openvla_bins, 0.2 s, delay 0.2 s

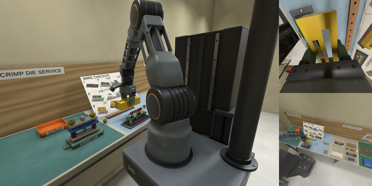R -71 51 790, 3 97 26, -74 -15 65, 58. Base. Camera 366, -3 -97 -26

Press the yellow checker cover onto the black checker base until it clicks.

142 135 117 128 128 128 129 128 128 128
